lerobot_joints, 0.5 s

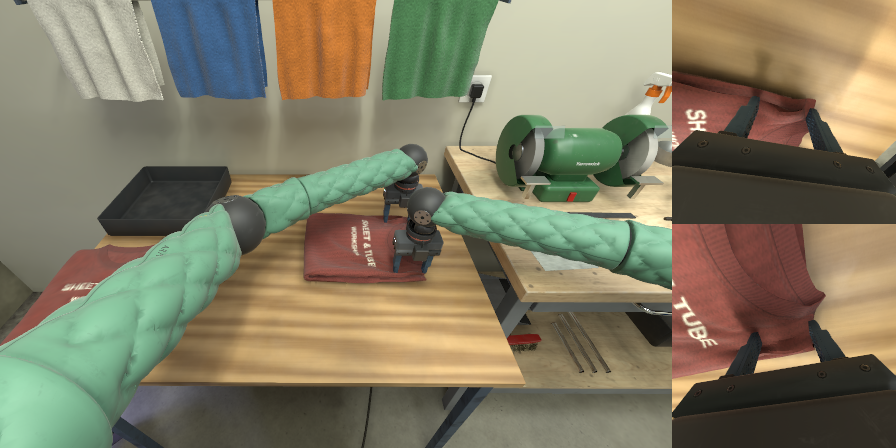R joints 67 49 -84 113 72 -83 62, 684 -200 800, 0 3 -100, 2 -100 -3, 66. L joints 70 -1 -79 58 66 -90 58, 890 -197 799, 0 4 -100, 1 -100 -4, 66. Torso joints 666. Base. Head 0 41. Camera 147 -5 1433, 75 0 -66, 0 -100 0
{"right_j1.pos": 67.0, "right_j2.pos": 49.5, "right_j3.pos": -84.3, "right_j4.pos": 112.8, "right_j5.pos": 71.6, "right_j6.pos": -83.4, "right_j7.pos": 62.4, "right_grip.pos": 60, "left_j1.pos": 70.3, "left_j2.pos": -0.9, "left_j3.pos": -79.0, "left_j4.pos": 57.8, "left_j5.pos": 65.8, "left_j6.pos": -90.4, "left_j7.pos": 57.6, "left_grip.pos": 60, "t1.pos": 666.4, "forward.pos": 0.0, "left.pos": 0.0, "turn_left.pos": 0.0, "pan.pos": 0.1, "tilt.pos": 41.0}

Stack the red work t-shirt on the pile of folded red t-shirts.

{"right_j1.pos": 66.7, "right_j2.pos": 48.6, "right_j3.pos": -84.3, "right_j4.pos": 112.5, "right_j5.pos": 71.4, "right_j6.pos": -83.4, "right_j7.pos": 63.3, "right_grip.pos": 48, "left_j1.pos": 70.1, "left_j2.pos": -0.2, "left_j3.pos": -79.0, "left_j4.pos": 58.5, "left_j5.pos": 65.7, "left_j6.pos": -90.7, "left_j7.pos": 57.8, "left_grip.pos": 44, "t1.pos": 665.8, "forward.pos": 0.0, "left.pos": -0.1, "turn_left.pos": 0.0, "pan.pos": 0.3, "tilt.pos": 41.1}
